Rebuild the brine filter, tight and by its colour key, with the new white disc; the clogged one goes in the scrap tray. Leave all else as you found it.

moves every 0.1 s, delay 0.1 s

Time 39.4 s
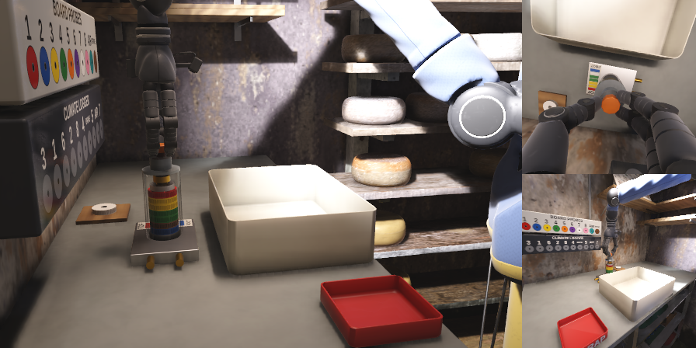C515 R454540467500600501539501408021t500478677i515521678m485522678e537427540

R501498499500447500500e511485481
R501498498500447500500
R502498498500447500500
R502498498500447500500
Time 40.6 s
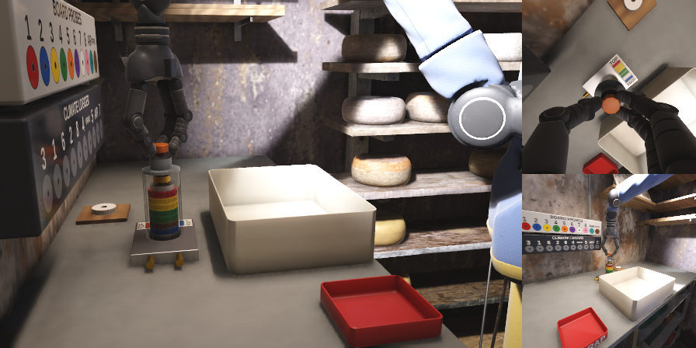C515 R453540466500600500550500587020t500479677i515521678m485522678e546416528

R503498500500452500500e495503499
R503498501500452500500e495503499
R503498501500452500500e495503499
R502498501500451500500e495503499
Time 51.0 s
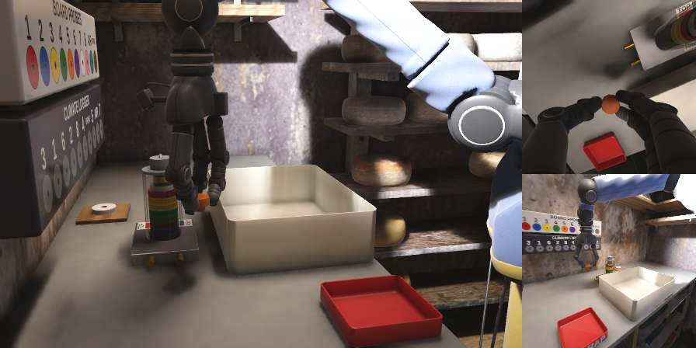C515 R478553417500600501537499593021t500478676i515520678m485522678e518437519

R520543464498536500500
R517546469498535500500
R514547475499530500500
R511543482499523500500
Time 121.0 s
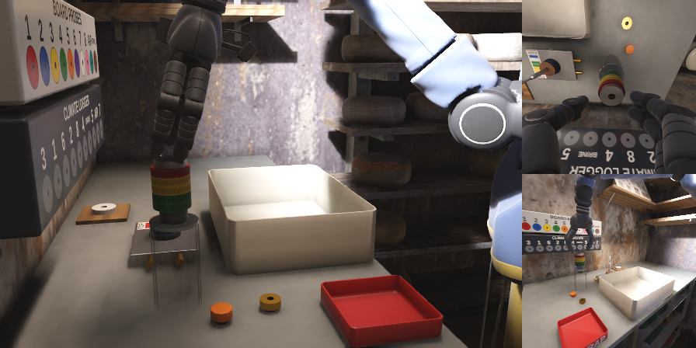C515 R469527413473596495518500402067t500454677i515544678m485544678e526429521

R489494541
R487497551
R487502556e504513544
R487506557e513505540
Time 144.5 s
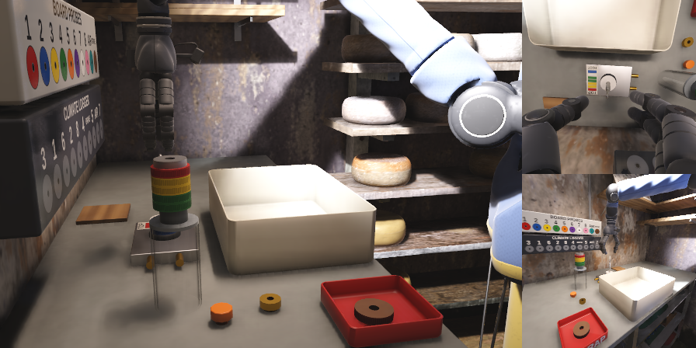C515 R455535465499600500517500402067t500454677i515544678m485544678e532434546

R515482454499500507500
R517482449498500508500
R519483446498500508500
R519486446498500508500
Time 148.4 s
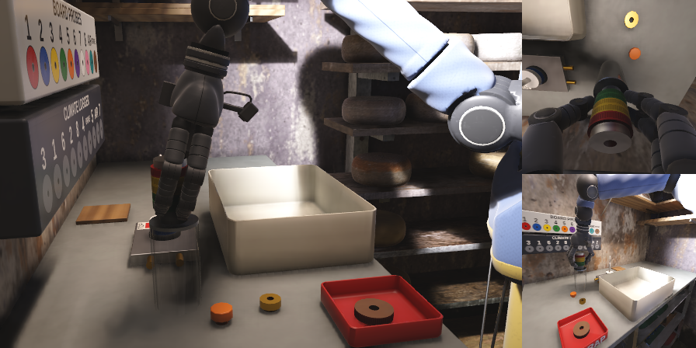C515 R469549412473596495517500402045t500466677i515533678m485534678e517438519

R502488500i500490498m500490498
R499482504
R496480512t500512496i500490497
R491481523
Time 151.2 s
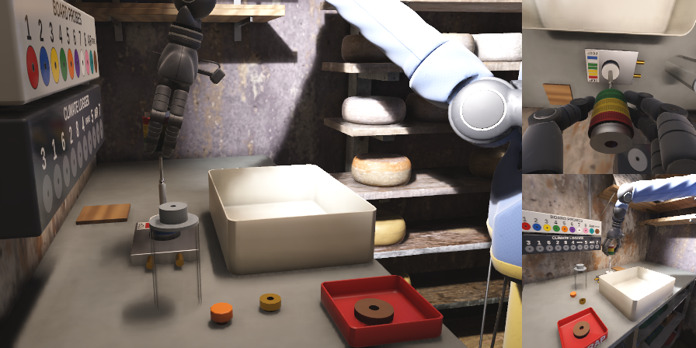C515 R454540467473596495518500402043t500467676i515533678m485533678e535441564

R502512500
R502515501
R502517501
R502517500
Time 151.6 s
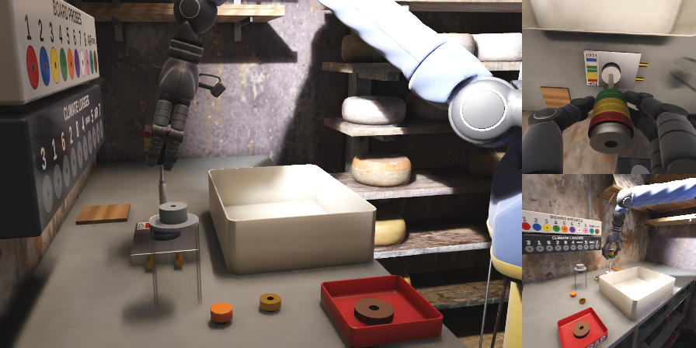C515 R454546468473596495517500402043t500467676i515533678m485533678e533444564

R502516500
R502516500
R502517500
R501517501
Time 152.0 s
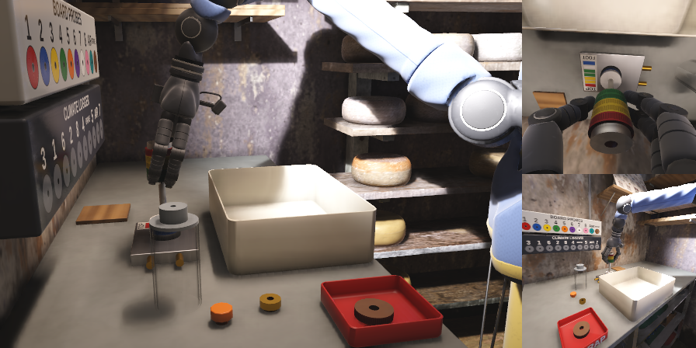C515 R455554467473596495518500402043t500467676i515533678m485533678e530448565

R501516501
R502516500t500512497i500490498m500489497e493510501
R502516500e493510500
R502516500e492511501
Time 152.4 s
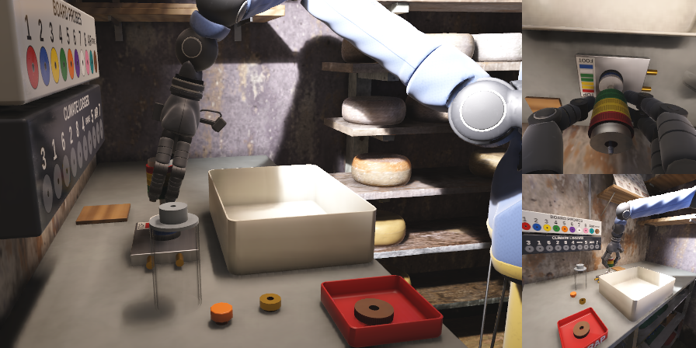C515 R455563467473596495518500402043t500467676i515533678m485533678e527452565

R501516500e491512502
R501516500e491512501
R502515500e492511501
R502512500
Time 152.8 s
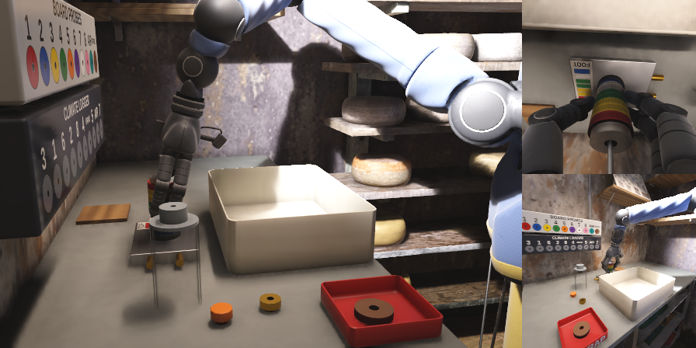C515 R454570467473596495517500402043t500467676i515533678m485533678e524455565

R502505501
R502500501
hold
R501498500
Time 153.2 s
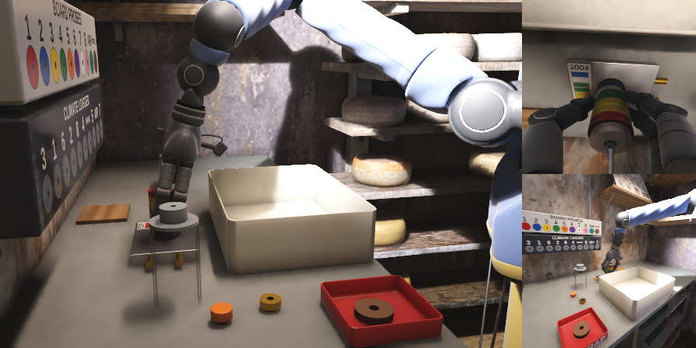C515 R455573467473596495517500402043t500467676i515533678m485533678e523457565

R501499500t500509498i500493499m500492499
Rt500503500i500498500m500497500
Rt500499500i500501500m500501500
Rt500498500i500502500m500502500
Rt500497500i500503500m500503500
Rt500496500i500504500m500504500
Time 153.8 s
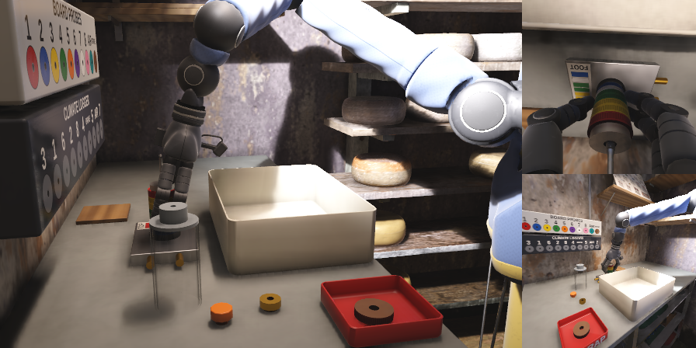C515 R455573467473596495517500402047t500465677i515534678m485535678e522457565

Rt500494500i500506500m500506500
Rm500504500
Ri500503500
Rm500501500
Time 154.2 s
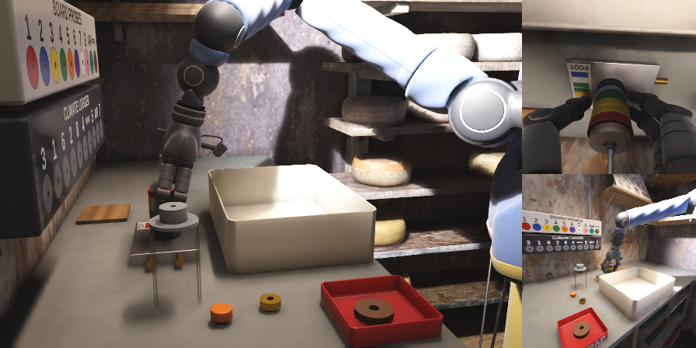C515 R455573467473596495517500402058t500459677i515540678m485540678e522457565

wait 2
R501497500
R501491500
R501483500
R502469500
R502457500
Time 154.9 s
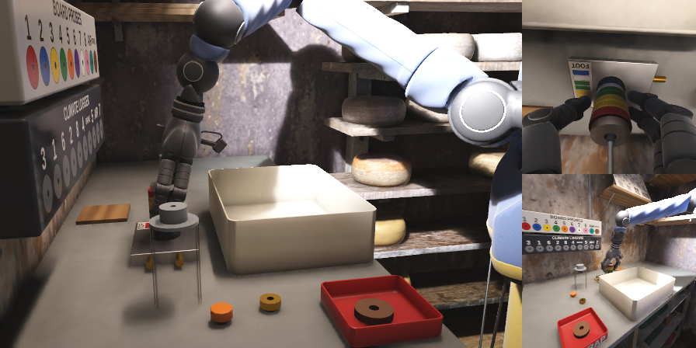C515 R454571467473596495518500402059t500459677i515540678m485540678e523456565

R501447500
R501443500e519476497
R501445500e519476495
R502452499500499500500e516480495
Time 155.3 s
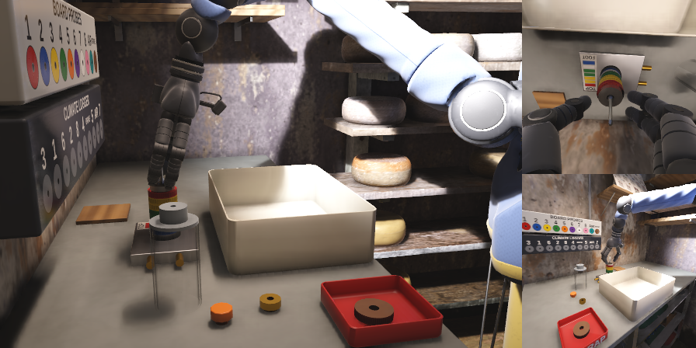C515 R455550467473596495518500402059t500458677i515540678m485540678e531447565

R507466493500495499500
R513479486501490498500
R522490475501482497500
R529496466501475497500
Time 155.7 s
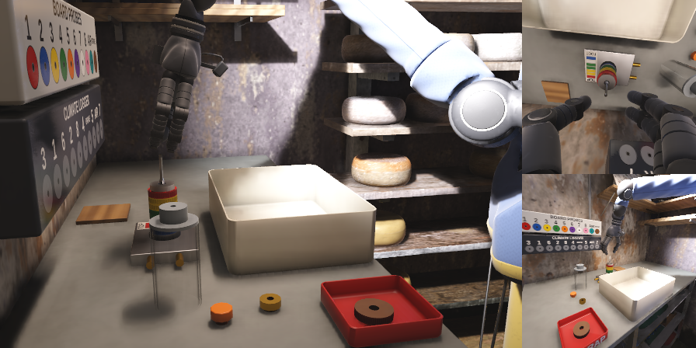C515 R457535464474596494525500403059t500458677i515540678m485540678e537439563

R534499459502471496500
R537501456502469496500
R537504455502468496500e492493476
R537506456503468496500
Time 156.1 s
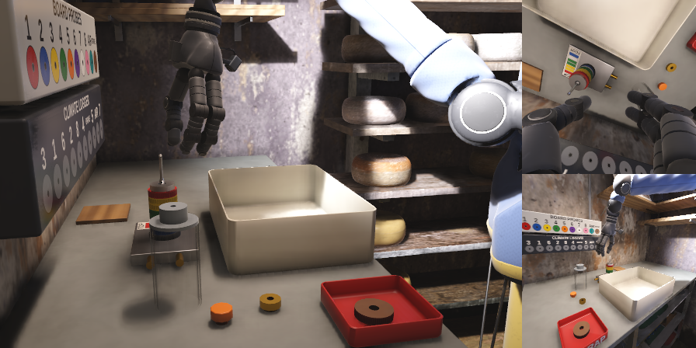C515 R470535448483598488560501420059t500458677i515540678m485540678e535436556

R537507456503468496500
R537509455503468497500e482500468
R536512456503468497500e477506467
R535516458504467498500e473510464
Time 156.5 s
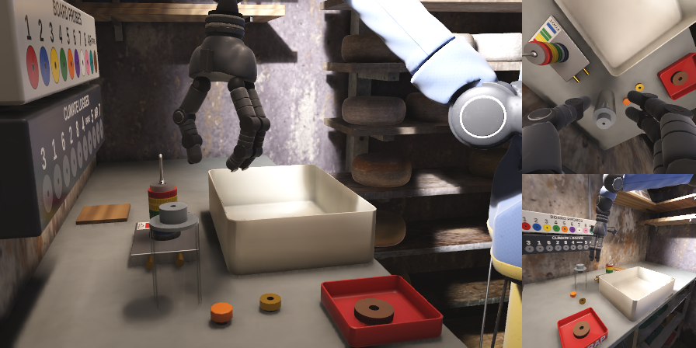C515 R485539429493599488590501456059t500458677i515540678m485540678e532432541

R530526464504466498500e472513463
R525538471504466499500e477510461
R518547479504468499500e475515464
R515549484504469500500e472522468
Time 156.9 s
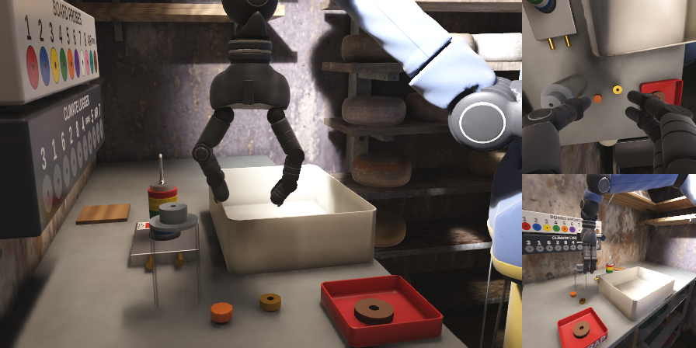C515 R497550414500600494600501503059t500458677i515540678m485540678e522434524

R512547487503472501500e477520470
R511543489502476501500e485512470
R508531493501484501500e490508478
R504520497
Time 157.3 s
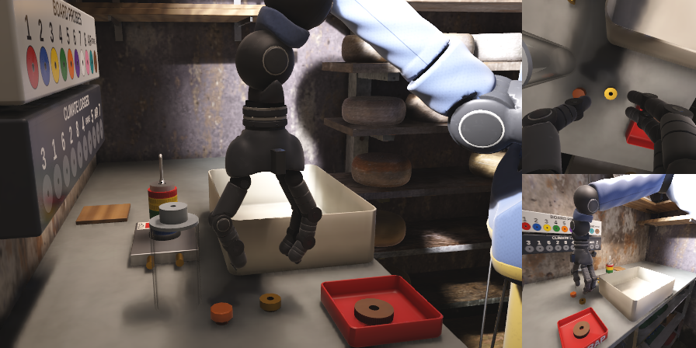C515 R502571407500600500590500543059t500458677i515540678m485540678e514439509

R502510500499498500500
hold
hold
hold
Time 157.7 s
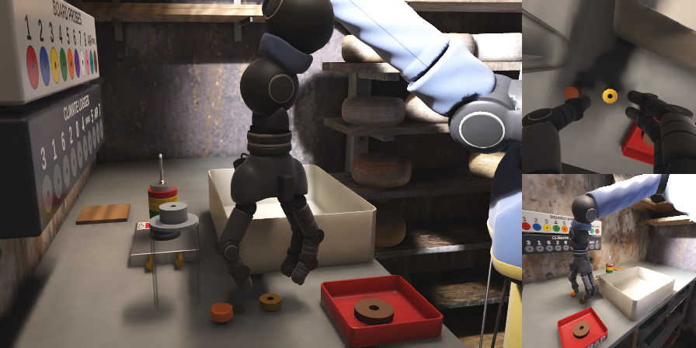C515 R503577407500600500587500549059t500458677i515540678m485540678e512441506

R501506500t500504500i500497500m500496500
R501515500t500505500i500495500m500495500
R500520500t500505500i500495500m500495500
R501519500t500506500i500495500m500495500
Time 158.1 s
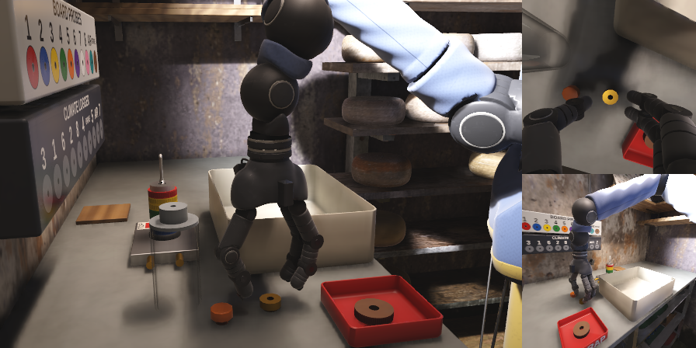C515 R503580407500600500587500549054t500461677i515538678m485538678e511443505

R501511501t500501500i500499500m500499500
Rt500505499i500497499m500496499
Rt500502500i500497500m500497500
Rt500505499i500497499m500497499
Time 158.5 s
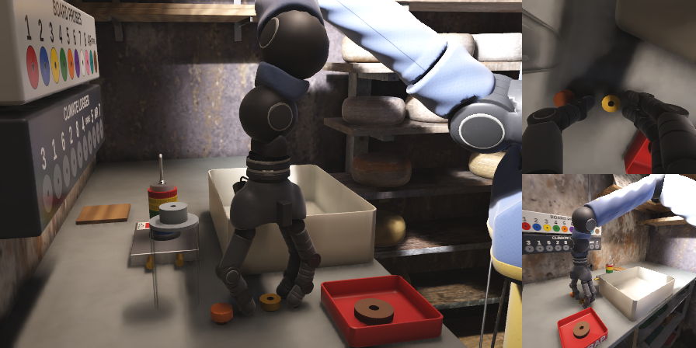C515 R503586407500600500587500549047t500465677i515534678m485534678e509445504

Rt500503500i500498500m500498500
Rt500505500i500496500m500496500
hold
Rt500504500i500496500m500496500
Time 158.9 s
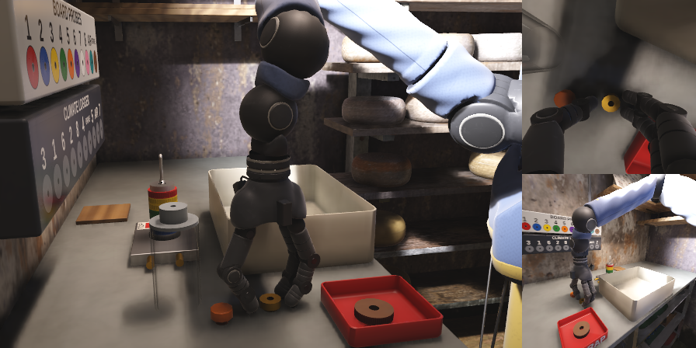C515 R503585407500600500587500549037t500471676i515530678m485530678e509445504

Rt500505500i500496500m500496500
Ri500496500m500496500
Rt500504500i500496500m500496500
Rt500504500i500496500m500496500
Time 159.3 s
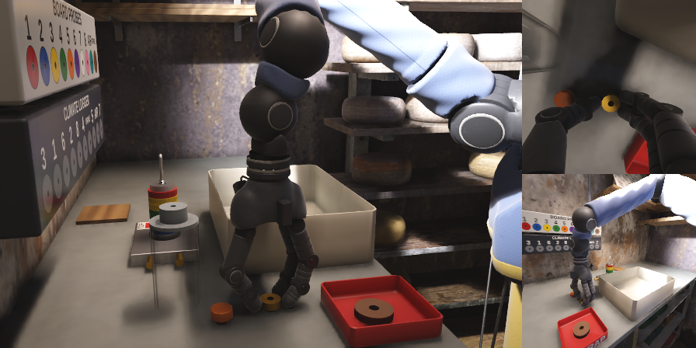C515 R503585407500600500587500549027t500476676i515526678m485525678e509445504

Rt500504500i500496500m500496500
Rt500499500i500496500m500496500
Rt500499500i500500501m500501500
Rt500505498i500498499m500498499
Rt500511496i500496498m500495498
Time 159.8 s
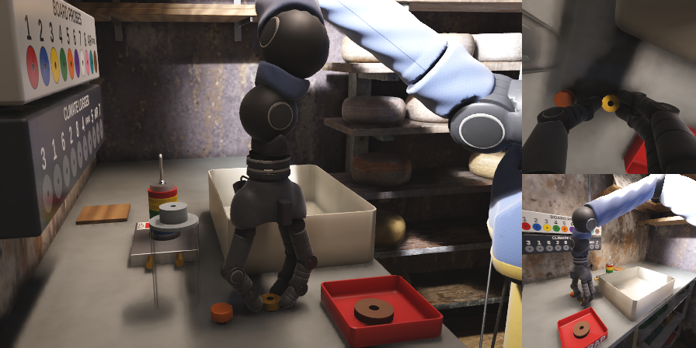C515 R503585407500600500587500549023t500477677i515522678m485522678e509445504

Rt500513495i500492497m500492497
R502497500t500511496m500492497
R502491500t500509497
R501482500i500491497m500492498
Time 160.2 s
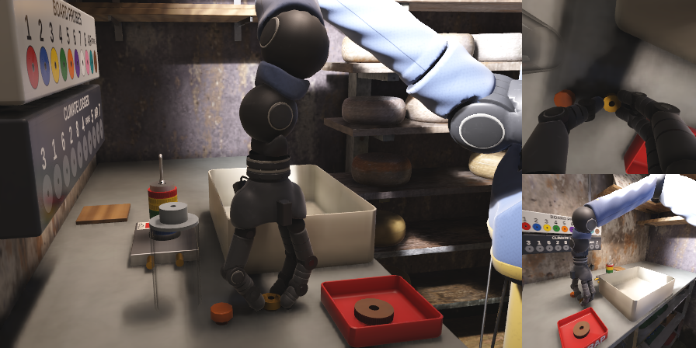C515 R503585407500600500587500549019t500480675i515523678m485522677e509445504

R500469501500498500500e507492509
R499457503500493500500e503499518
R496449507500483500500e506496523
R492445512501474500500e515486522
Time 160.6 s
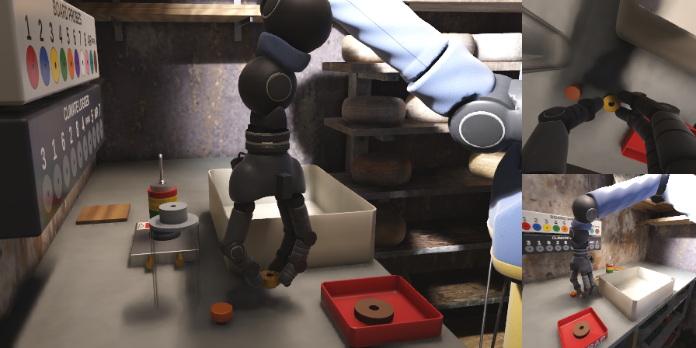C515 R503574407500600499585500553019t500480676i515522677m485522678e511442509

R489442514501469500500
R488444516501467500500
R482452523501466500500
R476462531501465500500
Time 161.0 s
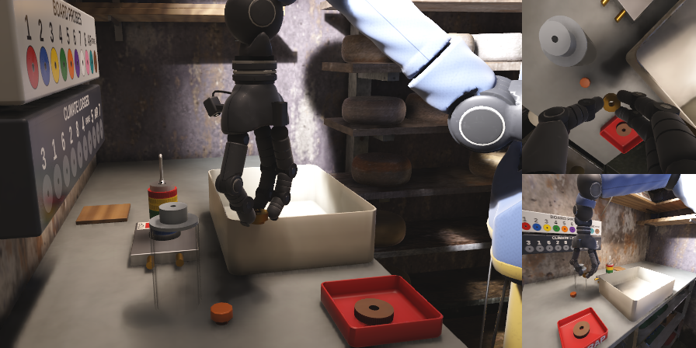C515 R498551413500600499556500583019t500480676i515522677m485522678e520435519

R469474538500466500500
R466483543500467501500
R465488545501468501500
R465489545501468501500
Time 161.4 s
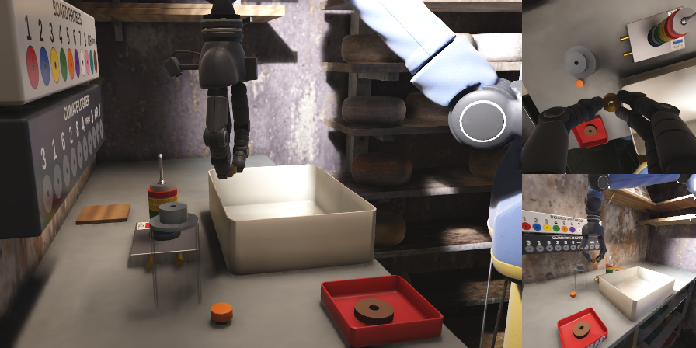C515 R485540428501600499509501600019t500480676i515522677m485522678e529430530

R465490544501468501500
R465491545501468501500
R464494545501468501500
R465496544501468501500e506497505
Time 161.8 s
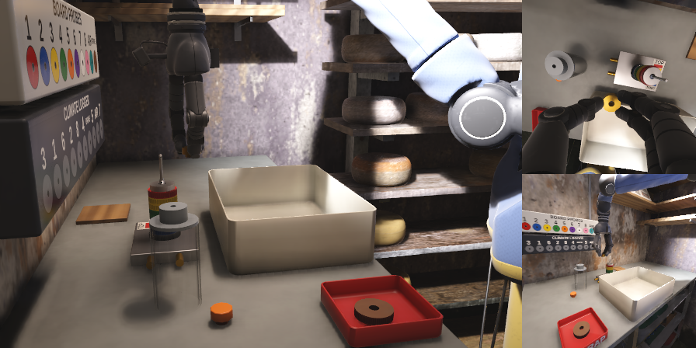C515 R470536447501600499463501593019t500480676i515522677m485522678e535427538

R469498539501472501500e496507508
R476499531501478501500e492510508
R485503520501486501500e493507504
R494503510501493501500e495504499
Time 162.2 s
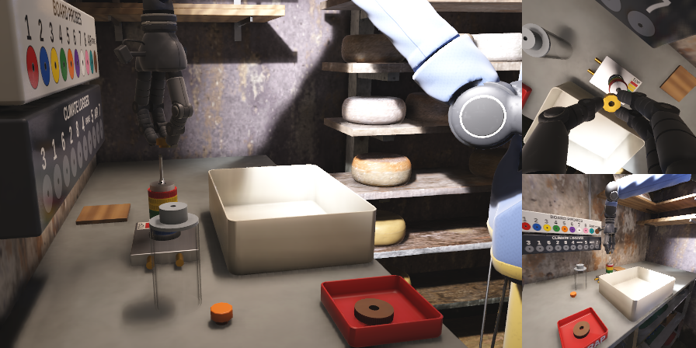C515 R457536463501600499430501571019t500480676i515522677m485522678e536429543

R499502503
hold
hold
hold
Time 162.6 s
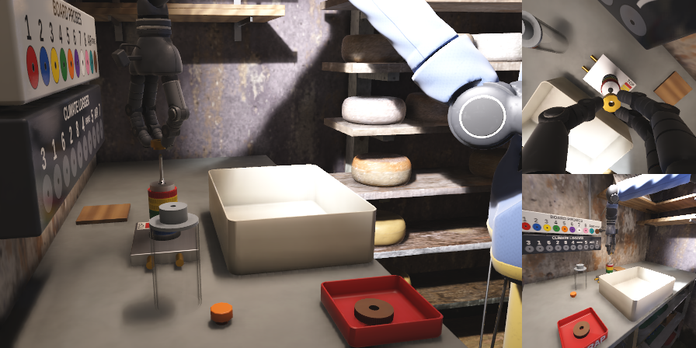C515 R455537466500600500425500567019t500480676i515522677m485522678e535429543

R502500501
R502502500
R502504500500499500500
R502504500
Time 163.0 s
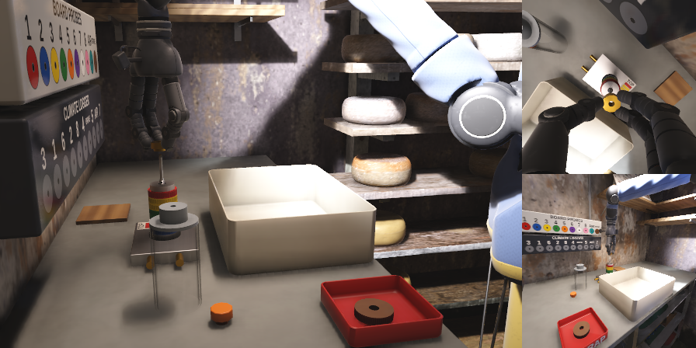C515 R455538466500600500425500567019t500480676i515522677m485522678e535429543

R502504500
R502504500
R502504500
R502504500
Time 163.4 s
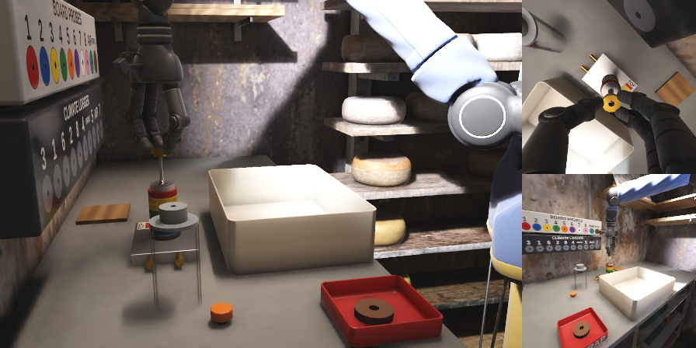C515 R455541466500600500425500566019t500480676i515522677m485522678e534430543

R502504500
R501504500
R501503500
R502503500
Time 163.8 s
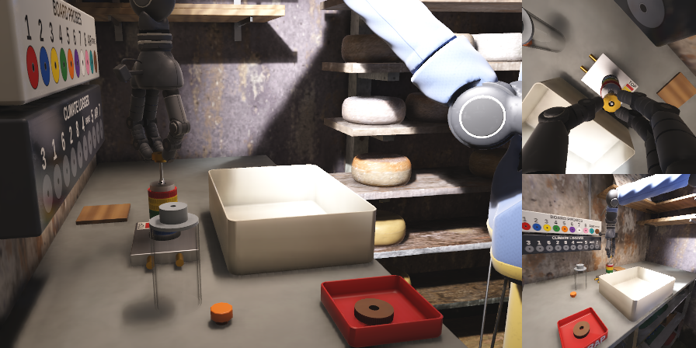C515 R455543466500600500425500566019t500480676i515522677m485522678e533432544

R502504501
R501504501
R501504500
R502504500
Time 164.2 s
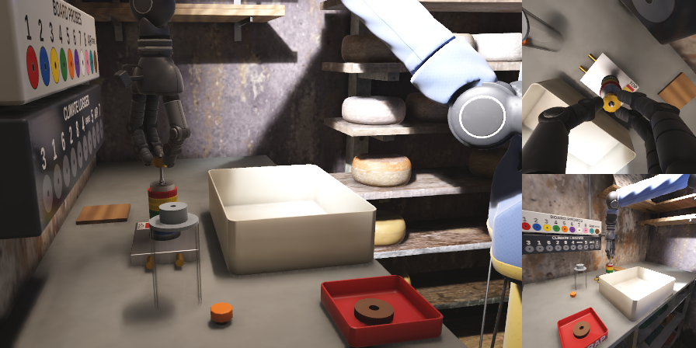C515 R455546466500600500425500566019t500480676i515522677m485522678e532433544

R502504500
R502504501
R502504500
R502504500
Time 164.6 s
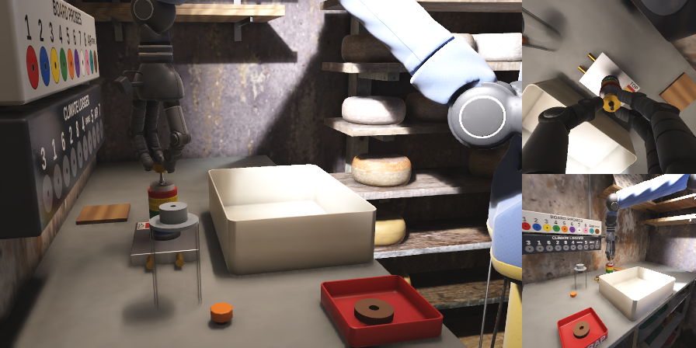C515 R455548466500600500425500566019t500480676i515522677m485522678e531434545

R501504500
R501503500
R501503500
R502504501
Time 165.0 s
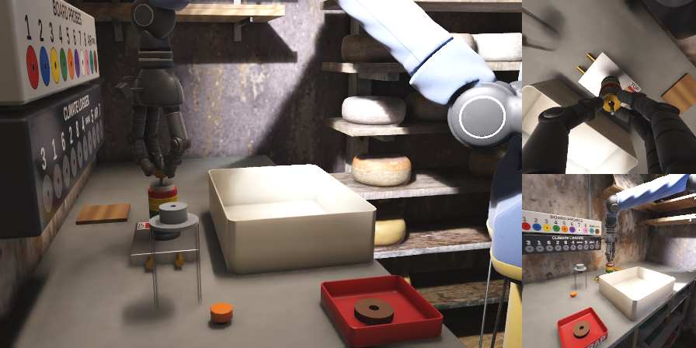C515 R455551466500600500425500566019t500480676i515522677m485522678e530435545

R502504501
hold
hold
hold
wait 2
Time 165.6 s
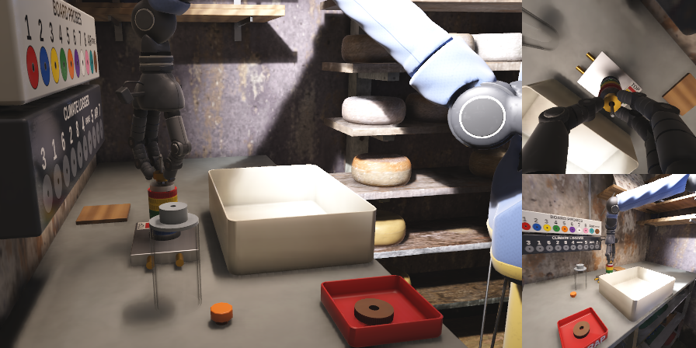C515 R455552466500600500425500566019t500480676i515522677m485522678e529436545

hold
Rt500508498m500491497
hold
R501498499500505500500
R502499499500513500500
R502499499500526500500
R501499499500539501500
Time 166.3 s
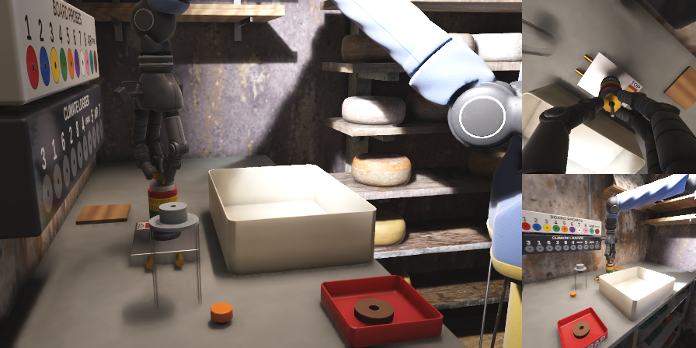C515 R455552466500600500434500575019t500481676i515522677m485522678e529437546

R501499499500548501500
R502499500500551500500
R502499500500551500500
R502499500500551500500
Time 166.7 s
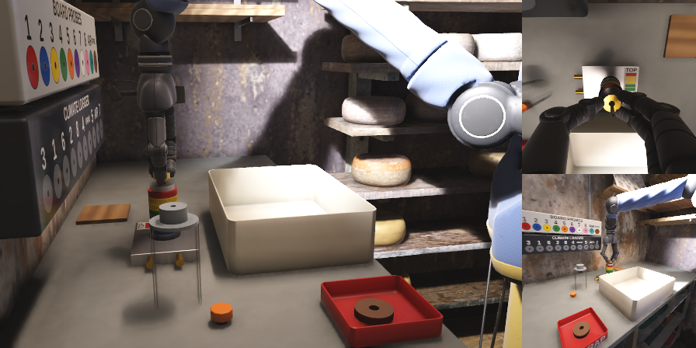C515 R454552465500600500496500600019t500480676i515522677m485521678e525442549

R503499500500552500500
R503499500500551500500
R503499500500550500500
R504499500501548500500
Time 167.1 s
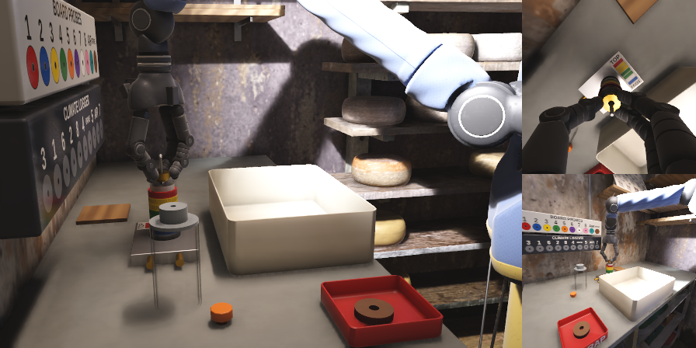C515 R454552466500600499564501576019t500480676i515522677m485520677e521449553

R504499500501547500500e496504498
R504499500500547500500m500494498e498500497
R504499500500549500500e495506501
R504499500500549500500e496505500
